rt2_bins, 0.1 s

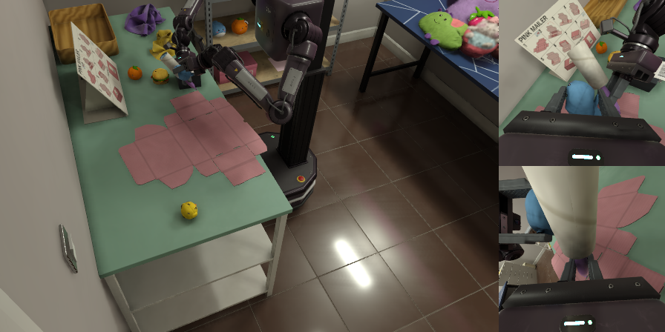R 479 -45 933, 18 87 -45, 65 -45 -61, 20. L 508 -8 1020, 57 -58 -58, -82 -42 -39, 59. Base. Camera 849 1379 2015, -29 -59 -75, -92 40 4

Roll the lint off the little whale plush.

0 127 134 131 128 128 128 254 128 128 128 128 128 128 122 128 128 128
